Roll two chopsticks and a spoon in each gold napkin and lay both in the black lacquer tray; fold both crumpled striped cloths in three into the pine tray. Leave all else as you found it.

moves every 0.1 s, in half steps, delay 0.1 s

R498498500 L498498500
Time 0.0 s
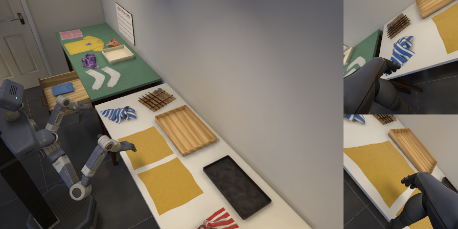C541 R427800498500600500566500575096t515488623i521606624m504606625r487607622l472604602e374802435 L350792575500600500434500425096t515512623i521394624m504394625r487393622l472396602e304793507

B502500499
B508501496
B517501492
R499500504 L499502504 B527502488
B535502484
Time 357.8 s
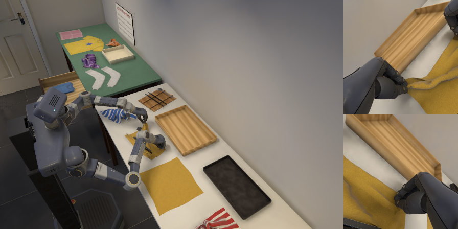C541 R478830542506600504578493562000t515543624i521551626m504546625r488547621l472549610e444796446 L448816590514599503403514479000t515461626i521449626m505451626r488454622l473451609e341777610

hold
hold
Ri500497499m500501500
Rt501501499
hold
Rt501502499
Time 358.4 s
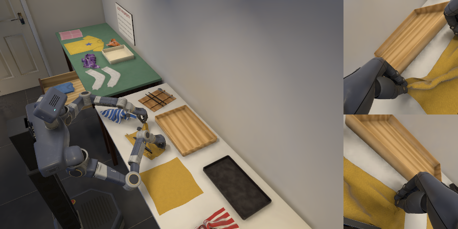C541 R478830541506600504578493562000t515542625i521552626m504550625r488551621l472553610e444796446 L448816590513599503403514479000t515461626i521449626m505451626r488454622l473451609e341777610

Rt500504499i500497499
hold
hold
Rt501503499i499497499
Ri499498499
hold
hold
Ri500497499
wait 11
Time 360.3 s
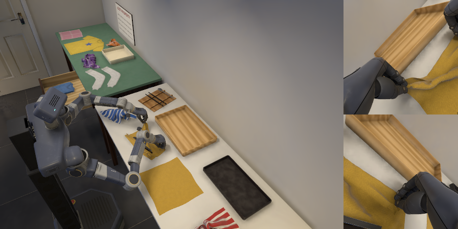C541 R478830541506600504578493562000t515543625i521552626m504550625r488551621l472553610e444796446 L448816590513599503403514479000t515461626i521449626m505451626r488454622l473451609e341777610

hold
Rt500503498
hold
hold
Rt500504499m500499499
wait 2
Rt501503499i500498499m500501500r500501500
R498500500t500495500i500505501m500507501r499507501l499506500
R500500500t500486500i501513501m500512501r499514501l500512500
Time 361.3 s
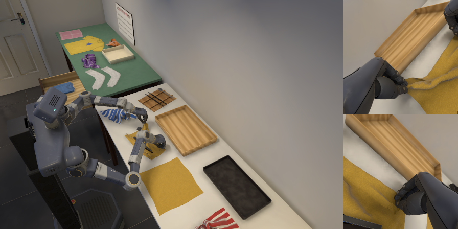C541 R478830541506600504578493562000t514543624i522552626m504550625r488551621l472553610e444796446 L448816590513599503403514479000t515461626i521449626m505451626r488454622l473451609e341777610

R500500502500500502500t500482500i500516501m500516500r500511500l500512500
R502500502498500502500i500513499m500513500r501509499l501512500
R502502500498500502500r500507500
R500502500r500505500
R500502500t501500501i499500500
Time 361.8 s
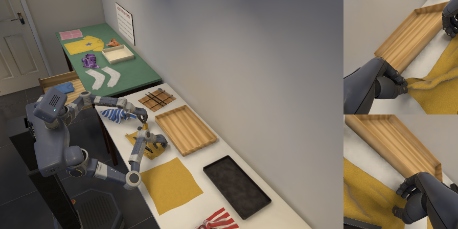C541 R479830542504600503578495562029t514525624i522569626m504568625r488567621l472569610e444796447 L448817590513599503403514479000t515461626i521449626m505451626r488454622l473451609e341777610

R500502500500500502500
R500504500l500501500
R500504500
R500506500
R498508500
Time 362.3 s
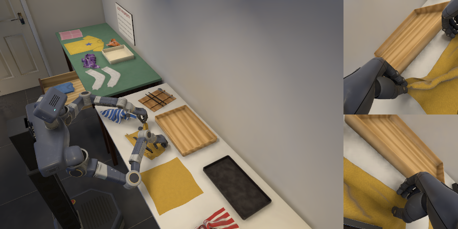C541 R479831542503600503579496562030t515525625i521569626m504569625r487569621l473571610e444796448 L448817590513599503403514479000t515461626i521449626m505451626r488454622l473451609e341777610

R498510498
R498510498
R500510498
R498508498
R498504498
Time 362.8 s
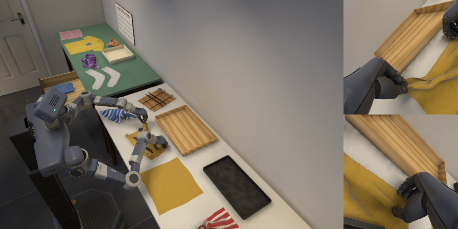C541 R479834542503600503579496562029t515525625i521569626m504569625r487569621l473571610e443797448 L448816590513599503403514479000t515461626i521449626m505451626r488454622l473451609e341777610

hold
R498504500
Rt500499500
Rt500499499
hold
Rt500505500i500495500m500495500r500496500l500496500
Rt500504501i500494500r500495500l500495500
Ri500494500m500495500r500495500l500495500
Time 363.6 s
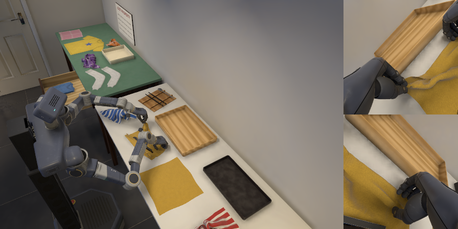C541 R479835542503600503579496562028t515525624i521568626m504568625r488568621l472571610e443798448 L448817590513599503403514479000t515461626i521449626m505451626r488454622l473451609e341777610

Rt500505500i500494500m500494500r500495500l500494500
R500504498t500506500i500494500r500495500l500494500
Rt501507500i500493500m500494500r500495500l500494500
Rt501506500i500493500m500494500r500495500l500494500
Rt500507499i500493499m500494499r500495500l500494500
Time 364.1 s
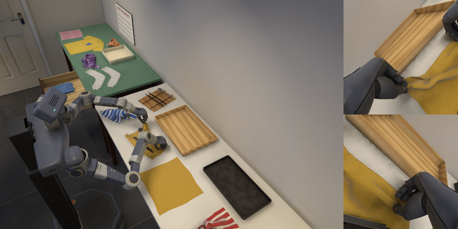C541 R479834542503600503578496562012t515531625i521558626m504559626r487560622l472561610e443797448 L448816590514599503403514479000t515461626i521449626m505451626r488454622l473451609e341777610

Rt500507500i500493499m500494500r500495500l500494500
Rt500506500i500494499m500495500r500495500l500494500
Rt500506500i500495499m500495500r500495500l500494499
Rt500509499m500494500r500495500
Rt501508498m500498499r500495500
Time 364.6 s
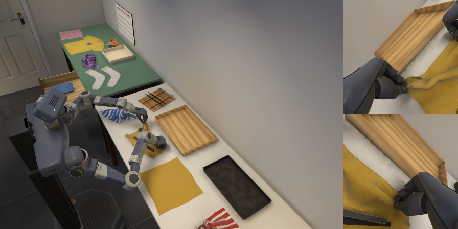C541 R479834542503600503578496562000t515537626i521551626m504551626r487552622l472551610e443798448 L448816590514599503403514479000t515461626i521449626m505451626r488454622l473451609e341777610

Rt501513496i499493498m500497498
Rt501517494i499491496m501496497
Ri499491497
hold
hold
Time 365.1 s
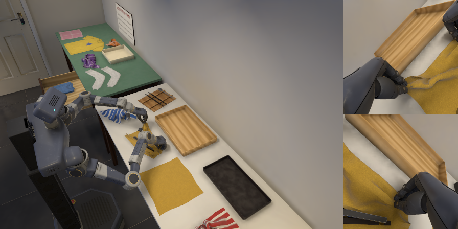C541 R479834542503600503578496562000t515539626i522551626m504550626r487548622l472550609e443798448 L448816590514599503403514479000t515461626i521449626m505451626r488454622l473451609e341777610

hold
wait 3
R499500496t502519494i498489496
R499496494500500498500t502520493m500494497
R499488492e504492490
R498480487503500496500i499489496
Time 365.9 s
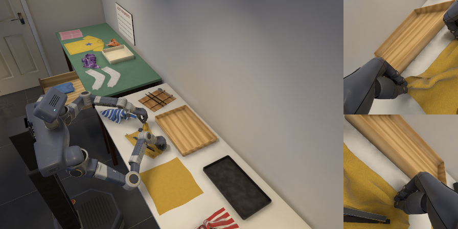C541 R479834542504600503578495562000t514539626i520551626m504550626r487547622l472549609e443798447 L448817590513599503403514479000t515461626i521449626m505451626r488454622l473451609e341777610

R498472487503500496500
R498472487503500496500
R498472487503500496500
R500476488503500496500
R500482490
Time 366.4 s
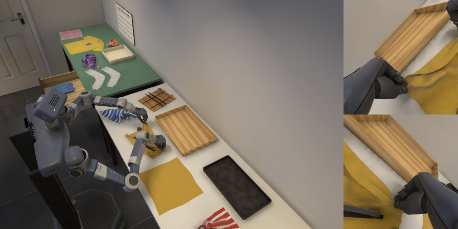C541 R479827539507600505578491562000t514539626i520551626m503550626r487547622l472549609e444796444 L448816590514599503403514479000t515461626i521449626m505451626r488454622l473451609e341777610

R499488492502500498500
hold
hold
R498498500
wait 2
R496498497 L494494497500498498500
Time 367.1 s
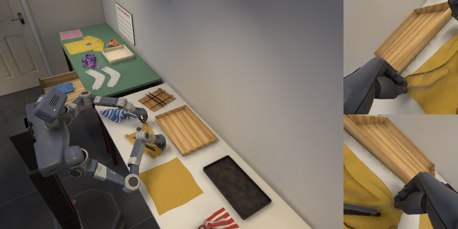C541 R480825538508599507578490561000t514539626i520551626m503550626r487547622l472549609e444796442 L448816590513599503403514479000t515461626i521449626m505451626r488454622l473451609e341777610

R495496495 L491492492
R493496493500498498500 L486488487500496498500
R491494492503498496500 L480484486500494498500
R488492490503498496500 L477480482500492498500
R486492489503498496500 L473478477502492498500
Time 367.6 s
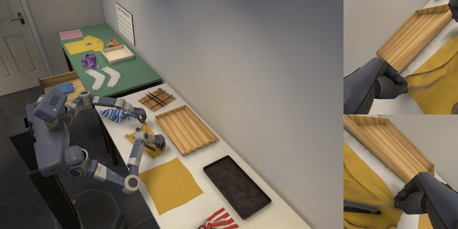C541 R478825537509599507577488562000t514539626i520551626m503550626r487547622l472549609e443797441 L445814588515599503404515476000t515461626i521449626m505451626r488454622l473451609e339777611

R486492489503498496500 L472480475502490498500e495488503
R486494487503498496500 L470482475500490498500
R484496487503498496500 L470486477500490500500
R484496489505498497500e495504483 L471490477500492500500
R486498487503498496500 L474496475500492498500
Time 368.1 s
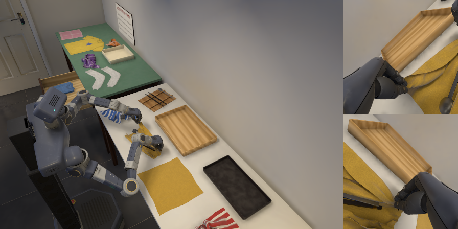C541 R475823534513599510576484563000t514539626i520550626m503550626r487547622l472549609e441799436 L438809582516599505407517468000t515461626i521449626m505451626r488454622l473451609e337775611

R488498488503496496500 L472500475500490498500
R486500489 L470502473500490498500
R484500489503498496500 L471502471500490498500e504502499
R486502487505498497500 L469504470502490498500e509502497
R486502487505496497500 L469504470502490498500e511502498
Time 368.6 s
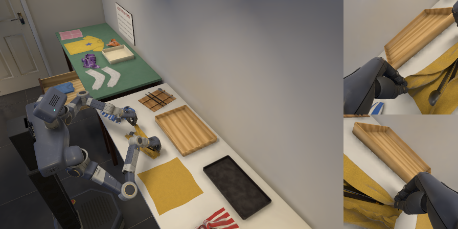C541 R471823531515598513574480564000t514539626i520550626m503550626r487547622l472549609e439800432 L431809576518598507410519460000t515461626i521449626m505451626r488454622l473451609e337777611

R486502485503496496500 L471504471500490498500
R486500487503496496500 L472504473500492500500
R486500489503498496500 L472506473500492500500
R488502490503498496500 L474508475502492500500
R488504490503498496500 L476510476500494500500
